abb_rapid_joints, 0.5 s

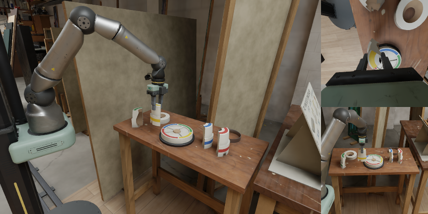R joints 40 34 26 96 -19 58 72, 528 -201 163, -7 -2 -100, 98 19 -7, 38. Torso joints 519. Base. Camera 27 -936 502, 54 76 -36, 81 -58 0
MoveAbsJ [40.2,34.0,26.0,95.6,-19.4,58.4,72.1], vmax, fine, tool0;
g_MoveTo 38.0;
Set_torso [519.4];
Set_base [0.0,0.0,0.0];

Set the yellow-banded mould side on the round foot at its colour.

MoveAbsJ [47.4,42.3,34.2,82.6,-29.5,64.6,26.2], vmax, fine, tool0;
g_MoveTo 28.0;
